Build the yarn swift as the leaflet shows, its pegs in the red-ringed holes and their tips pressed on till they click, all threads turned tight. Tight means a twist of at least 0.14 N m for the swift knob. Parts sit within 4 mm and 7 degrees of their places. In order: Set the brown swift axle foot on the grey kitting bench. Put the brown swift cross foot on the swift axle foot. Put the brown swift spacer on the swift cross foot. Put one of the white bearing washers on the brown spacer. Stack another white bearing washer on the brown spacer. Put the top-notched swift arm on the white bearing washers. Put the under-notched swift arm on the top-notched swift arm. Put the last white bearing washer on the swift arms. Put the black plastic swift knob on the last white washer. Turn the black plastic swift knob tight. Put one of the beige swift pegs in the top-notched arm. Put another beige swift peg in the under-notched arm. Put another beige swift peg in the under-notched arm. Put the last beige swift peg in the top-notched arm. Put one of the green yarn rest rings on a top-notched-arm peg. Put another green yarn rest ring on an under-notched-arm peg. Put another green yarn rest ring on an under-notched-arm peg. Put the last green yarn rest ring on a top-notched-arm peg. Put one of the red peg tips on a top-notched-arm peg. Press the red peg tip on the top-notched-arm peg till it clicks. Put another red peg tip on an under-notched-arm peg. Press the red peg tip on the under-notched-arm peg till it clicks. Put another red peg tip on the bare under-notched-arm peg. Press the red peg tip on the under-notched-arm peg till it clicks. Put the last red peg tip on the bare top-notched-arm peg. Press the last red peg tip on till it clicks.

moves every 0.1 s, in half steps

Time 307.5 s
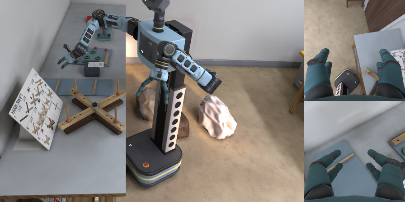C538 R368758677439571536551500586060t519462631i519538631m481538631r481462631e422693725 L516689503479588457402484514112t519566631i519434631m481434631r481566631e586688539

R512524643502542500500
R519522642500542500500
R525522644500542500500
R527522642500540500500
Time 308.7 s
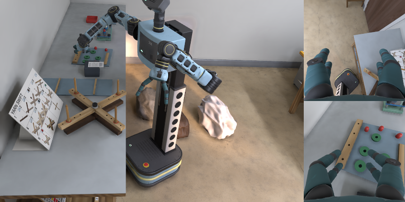C538 R381770749476571566594500533060t519462631i519538631m481538631r481462631e447695753 L516689503479588457402484514112t519566631i519434631m481434631r481566631e586688539

R530528636502538500500
R525536613502532500500
R519546577502522500500
R510544543500512500500
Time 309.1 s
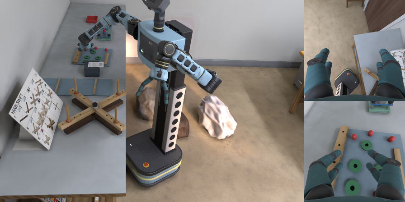C538 R385776766488571570599500516060t519462631i519538631m481538631r481462631e450695755 L516689504479588457402484514112t519566631i519434631m481434631r481566631e586688539

hold
R503512507500502500500
hold
hold
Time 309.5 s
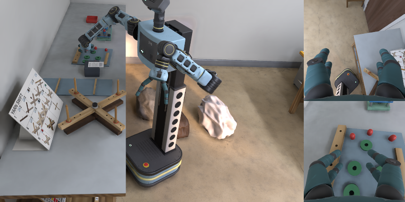C538 R385779768489571570599500515060t519462631i519538631m481538631r481462631e448696754 L516689503479588457402484514112t519566631i519434631m481434631r481566631e586688539

hold
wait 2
R502500498
R503500496
hold
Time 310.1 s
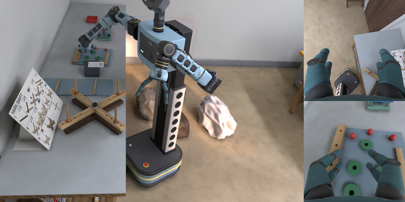C538 R385779767489571570599500515060t519462631i519538631m481538631r481462631e448696754 L516689503479588457402484514112t519566631i519434631m481434631r481566631e586688539

hold
hold
R502516500
R502534498
R502544498
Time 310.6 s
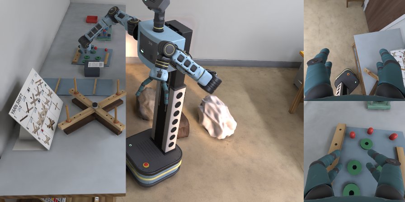C538 R385781767489571570599500515060t519462631i519538631m481538631r481462631e447696753 L516689503479588457402484514112t519566631i519434631m481434631r481566631e586688539

R502544498
R502536500
R502526500t500505500i500495500m500495500r500505500
R502516500
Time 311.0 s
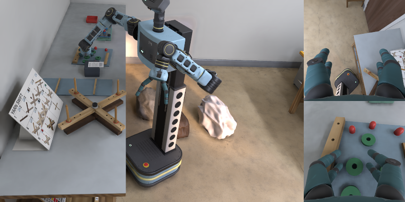C538 R385788767489570570599500515058t519463631i519538631m481537631r481463631e443697750 L515689503479588457402484514112t519566631i519434631m481434631r481566631e586688539

R502510500t500505500i500495500m500495500r500505500
Rt500505500i500495500m500495500r500505500
Rt500505500i500495500m500495500r500505500
Rt500505500i500495500m500495500r500505500
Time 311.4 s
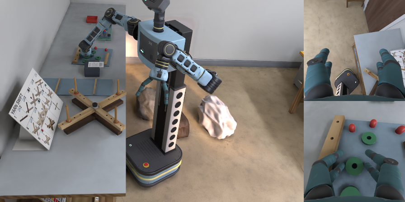C538 R385789767489571570599500515046t519469631i519532631m481532631r481468631e442697749 L516689503479588457402484514112t519566631i519434631m481434631r481566631e586688539

Rt500505500i500495500m500495500r500505500
Rt500505500i500495500m500495500r500505500
Rt500505500i500495500m500499500r500501500
Rt500505500i500495500m500500499
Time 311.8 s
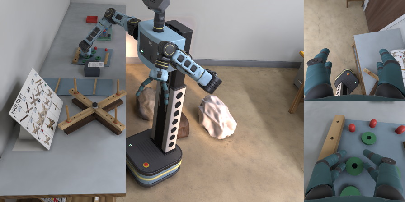C538 R385789767489571570599500515035t519475631i519526631m481531631r481470631e442697749 L516689503479588457402484514112t519566631i519434631m481434631r481566631e586688539

Rt500505500i500495500m500500499
Rt500505500i500495500m500499500
Rt500505500i500495500m500500501
Rt500505500i500495500
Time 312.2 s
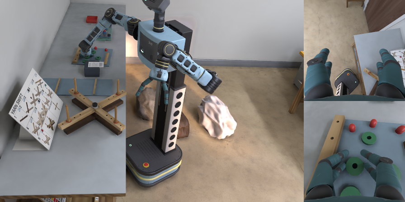C538 R385789767489571570599500515023t519481631i519521631m481532631r481470631e442697749 L516689503479588457402484514112t519566631i519434631m481434631r481566631e586688539

Rt500505500i500495500
Rt500505500i500495500
Rt500505500i500495500
Rt500505500i500495500
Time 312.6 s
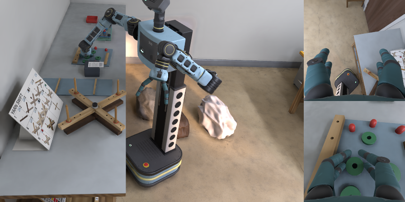C538 R385789767489571570599500515012t519487631i519515631m481531631r481470631e442697749 L516689503479588457402484514112t519566631i519434631m481434631r481566631e586688539

Rt500505500i500495500
Rt500505500i500495500
R502500502t500505500i500495500
R502492502t500504500i500495500
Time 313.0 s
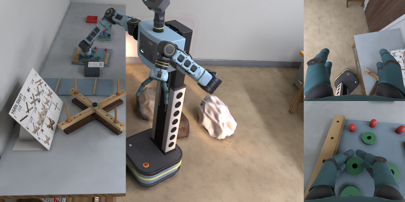C538 R385789767489571570599500515001t519493631i519510631m481531631r481470631e442697749 L516689503479588457402484514112t519566631i519434631m481434631r481566631e586688539

R502478502t500503500i500495500
R500456498t500501499i500498499m500497499r500503499
R500438488500496500500t500504498i500494497m500492499r500508499
R494430460500488500500r500507499
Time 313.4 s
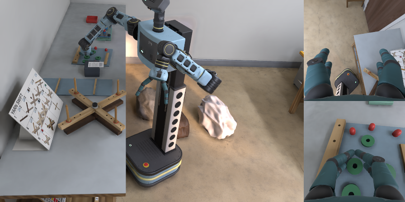C538 R385784766489571570599500516000t519495631i519508631m481530631r481472631e445696752 L515689504479588457402484514112t519566631i519434631m481434631r481566631e586688539

R487432430500480500500t500501500i500496500m500497500r500502500
R481444400500472500500t500501500m500495500r500504500
R477456379500466500500r500503501
R473464366502462500500m500495500
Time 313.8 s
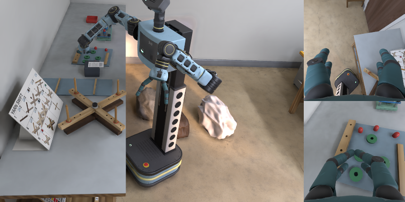C538 R382774752479571567596500529000t519494632i519507632m481524631r481477631e447695753 L516689503479588457402484514112t519566631i519434631m481434631r481566631e586688539

R472468362500462500500m500495500r500504500
R474470362500462500500m500495500r500505500
R474470362500460500500m500495500r500505500
R474470362500460500500m500495500r500505500
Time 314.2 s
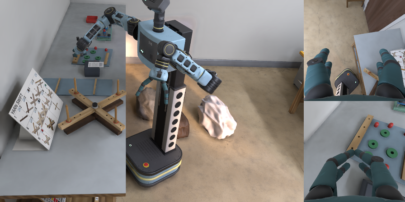C538 R377769729465571561587500550000t519494632i519507632m481518631r481482631e440695748 L516689503479588457402484514112t519566631i519434631m481434631r481566631e586688539

R474470362500460500500m500496500r500505500
R474470362500460500500m500496500r500505500
R474470362498460502500m500495500r500505500e449492441
R476468363498460502500r500505500e452492435
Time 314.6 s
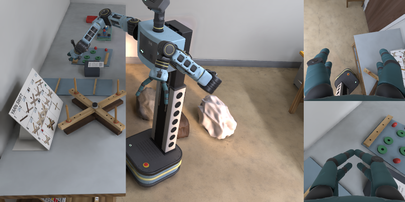C538 R372764705452571552573500568000t519494632i519507632m481513631r481487631e431696739 L516689503479588457402484514112t519566631i519434631m481434631r481566631e586688539

R478468363498460502500m500496500r500505500
R483468362500460500500m500495500r500505500
R486470363500460500500r500505500
R493468362500460500500m500495500r500504500
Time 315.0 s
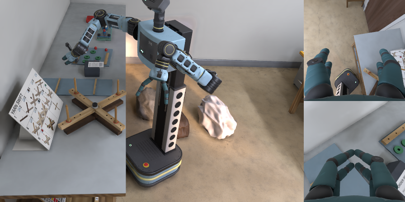C538 R368759682441571540556500583000t519494632i519507632m481508631r481493631e424694728 L516689503479588457402484514112t519566631i519434631m481434631r481566631e586688539

R499468361498460500500i500496498m500499500r500501500
R505468360498458500500t500505498i500492497m500495498r500505498
R509468361498458500500e474486427
R513468364500458500500i500492497e478486426
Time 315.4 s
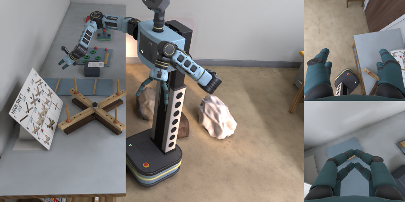C538 R368754658434571525535500594000t519494632i519506632m481507631r481494631e419693716 L516689503479588457402484514112t519566631i519434631m481434631r481566631e586688539

R517468363498458502500t500505498e483486423
R523470364498458502500e487486424
R527468365498458502500t500504498i500493497e490490427
R533468366500460500500e494486427
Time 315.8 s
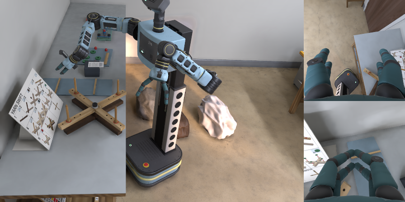C538 R370749634430571509512500599000t519494632i519506632m481507631r481494631e416691704 L516689503479588457402484514112t519566631i519434631m481434631r481566631e586688539

R539468367500460500500i500494497
R544470370498460500500
R546468370498460500500
R550468371498460500500t500503498
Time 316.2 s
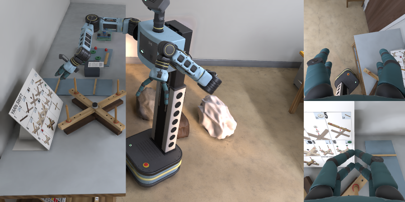C538 R377744612430571493489500599000t519494631i519506632m481507631r481494631e416689691 L516689503479588457402484514112t519566631i519434631m481434631r481566631e586688539

R550468371498460500500
R550470371498460500500i500495497r500504498
R550470373498460502500
R552470372498458502500
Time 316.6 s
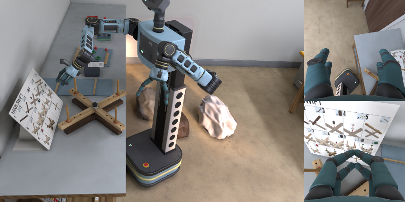C538 R385739589433571477468500595000t519494631i519506631m481507631r481494631e419688678 L516689503479588457402484514112t519566631i519434631m481434631r481566631e586688539

R552468372498458500500
R550468371498460500500t500503499
R550468373498460500500
R549472375498460502500t500502499m500497498
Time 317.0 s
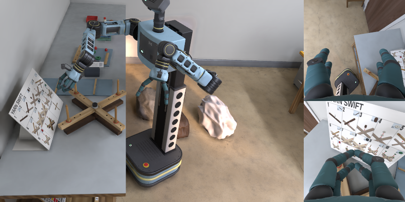C538 R393734567441571463447500585000t519494631i519506631m481507631r481494631e424687664 L516689503479588457402484514112t519566631i519434631m481434631r481566631e586688539

R546478381498462502500
R536502409498470502500i500496498
R524526442498480500500
R511530474
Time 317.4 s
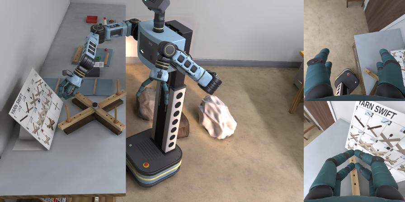C538 R400733549448571453432500574000t519494631i519506631m481507630r481494631e431689653 L516689503479588457402484514112t519566631i519434631m481434631r481566631e586688539

R504520493
hold
hold
hold
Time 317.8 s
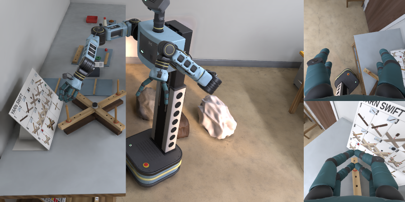C538 R401736548449571451431500572000t519494631i519506631m481507630r481494631e432691652 L516689503479588457402484514112t519566631i519434631m481434631r481566631e586688539

hold
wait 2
R498498508t500502499r500503498
hold
hold
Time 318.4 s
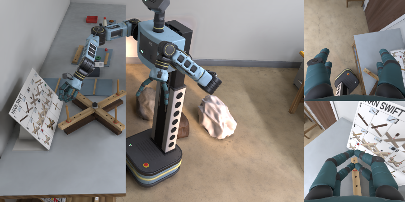C538 R400736548449571451431500572000t519493631i519506631m481507630r481494630e432691652 L516689503479588457402484514112t519566631i519434631m481434631r481566631e586688539

R501498504
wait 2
R491504533500508500500t500500499i500498498m500498499r500502499
R479508563500518500500t500488501i500511501m500509501r500490501
R464514599500528500500t500473502i500527502m500524502r500475502
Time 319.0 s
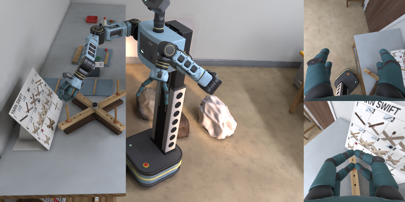C538 R399737552447571453434500575000t519491631i519507630m481508630r481493630e430690655 L516689503479588457402484514112t519566631i519434631m481434631r481566631e586688539

R456518620500534500500t500468501i500533501m500530501r500469501
R454522631500538500500
R453522635500540500500t500489499i500514499e462492580
R450524637502540500500i500505499
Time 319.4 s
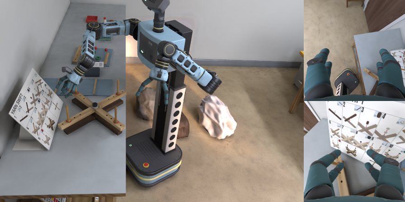C538 R392740572439571464450501587061t519461632i519538632m481536632r481464632e422690668 L516689503479588457402484514112t519566631i519434631m481434631r481566631e586688539

R450522637502542500500t500500499
R450524639502542500500t500501499
R450522639500542500500i500499500
R448524641500542500500t500501500
